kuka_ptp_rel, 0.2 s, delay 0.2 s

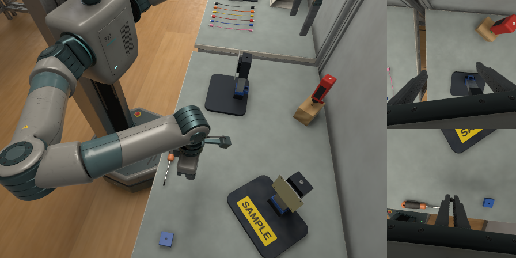R joints 111 55 -104 103 -79 90 34, 588 -352 156, 0 -1 -100, 21 -98 1, 10. L joints 115 28 -100 48 -75 106 -135, 747 332 323, 0 0 -100, 43 -91 0, 128. Torso joints 605. Base. Camera 712 -632 850, -22 52 -83, 92 40 1

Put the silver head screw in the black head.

R: PTP_REL {A1 1.34, A2 -5.22, A3 0.28, A4 -0.79, A5 2.26, A6 -0.41, A7 4.19}
R: GRIP(0.0)
